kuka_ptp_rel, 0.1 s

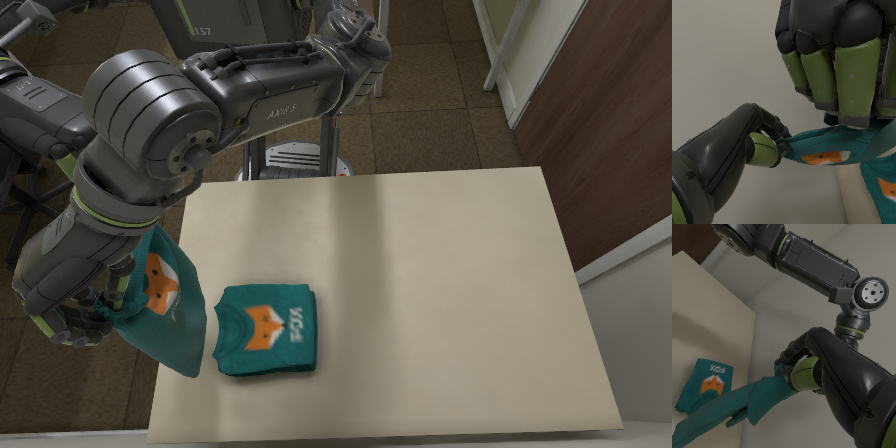R joints 104 22 -70 78 104 -60 -28, 543 44 418, 35 24 -91, 8 95 29, 0, tips 10 52 118, 20 56 125, 2 60 127, -13 52 122, -27 53 109. L joints 104 13 -59 41 88 -76 -39, 673 75 417, 30 -1 -95, -43 89 -15, 0, tips 13 -47 121, 22 -58 125, 3 -59 125, -13 -54 122, -28 -55 109. Torso joints 353. Base. Camera 734 325 780, -43 -10 -90, -13 99 -4

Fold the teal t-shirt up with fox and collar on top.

R: PTP_REL {A1 -0.12, A2 0.32, A3 0.12, A4 0.15, A5 0.12, A6 -0.03, A7 -0.16}
L: PTP_REL {A1 0.10, A2 -0.33, A3 -0.10, A4 -0.25, A5 -0.09, A6 0.05, A7 0.05}
SET_base({forward 0.0, left 0.4, turn_left 0.02})
